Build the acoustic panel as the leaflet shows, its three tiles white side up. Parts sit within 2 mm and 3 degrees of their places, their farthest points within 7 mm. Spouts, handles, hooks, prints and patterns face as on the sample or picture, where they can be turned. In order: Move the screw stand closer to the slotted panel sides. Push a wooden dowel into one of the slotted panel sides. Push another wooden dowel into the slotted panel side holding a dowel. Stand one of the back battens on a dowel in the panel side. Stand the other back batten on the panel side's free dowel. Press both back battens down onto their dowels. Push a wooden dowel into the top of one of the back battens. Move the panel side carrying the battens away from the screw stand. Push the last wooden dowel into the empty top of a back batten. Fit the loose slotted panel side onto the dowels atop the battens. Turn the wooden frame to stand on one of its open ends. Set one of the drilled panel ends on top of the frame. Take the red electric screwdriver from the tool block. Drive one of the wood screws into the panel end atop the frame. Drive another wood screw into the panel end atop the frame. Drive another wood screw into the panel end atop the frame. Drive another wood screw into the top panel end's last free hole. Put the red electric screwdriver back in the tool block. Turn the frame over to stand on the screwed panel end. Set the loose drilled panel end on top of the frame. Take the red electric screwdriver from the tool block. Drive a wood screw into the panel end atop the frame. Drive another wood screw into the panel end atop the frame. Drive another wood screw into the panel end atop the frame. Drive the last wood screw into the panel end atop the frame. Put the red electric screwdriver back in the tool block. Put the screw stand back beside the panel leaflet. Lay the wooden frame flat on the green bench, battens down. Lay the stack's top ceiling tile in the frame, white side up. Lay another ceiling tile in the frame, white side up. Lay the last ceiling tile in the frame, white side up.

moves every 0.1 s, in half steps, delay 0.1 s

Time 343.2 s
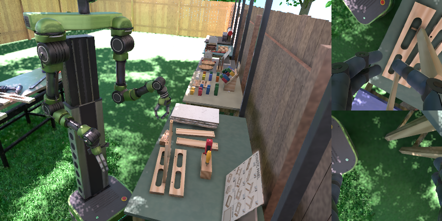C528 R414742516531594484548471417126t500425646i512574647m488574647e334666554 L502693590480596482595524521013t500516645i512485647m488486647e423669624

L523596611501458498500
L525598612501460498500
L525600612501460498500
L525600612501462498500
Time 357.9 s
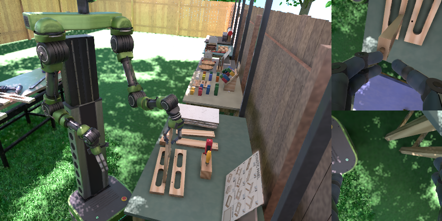C528 R414742516531594484548470417126t500425646i512574647m488574647e334665554 L517688511477597487597522496012t500516645i512488643m488486646e462657583

Li500495506
Li500492509
Li500487511
Li500482513
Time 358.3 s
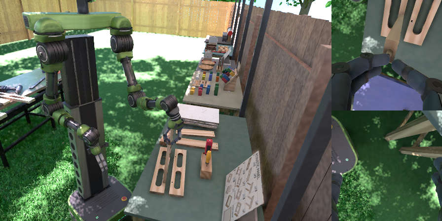C528 R414742516531594484548470417126t500425646i512574647m488574647e334666554 L517688511478597487598522496007t500516645i512498638m488486646e462657583

Li500477514
Li500472516
Li500470515
L494532504i500470515
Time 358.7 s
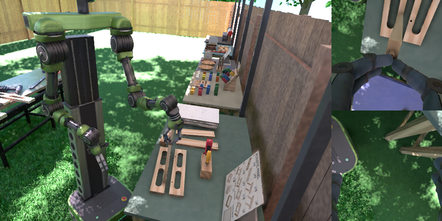C528 R414741516531594484548470417126t500425646i512574647m488574647e334666554 L517688511479597487598521496007t500516645i512498639m488486646e462657583

L497532503i500470513
L497532501i500474511
L498532499i500482507
L494528500i500485506
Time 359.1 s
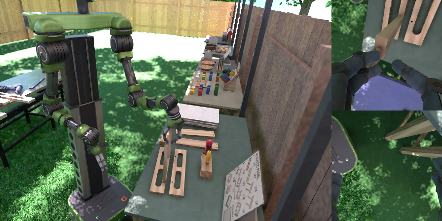C528 R414741516531594484548470417126t500425646i512574647m488574647e334666554 L517687512477597488597522496015t500516645i512481647m488486646e463657583

L491524501i500487506
L489522500i500489505
L489518500i500490505
L494498498i500507498
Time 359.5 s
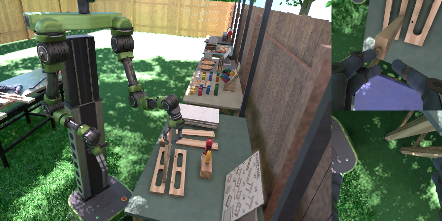C528 R415742515531594484548471417126t500425646i512574647m488574647e334666554 L517690511476596488597523496021t500516645i512470652m488486646e462658584

L495484502i500514495
L496484505i500514494
L497486503
L499488502
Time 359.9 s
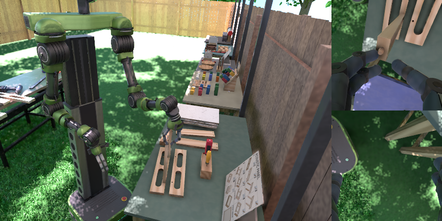C528 R414741515531594484548471417126t500425646i512574647m488574647e334665555 L516688511477597487597522496015t500516645i512482648m488486646e461658584

L500488500i500503499
L500488500
L499486502i500501500
L498480504
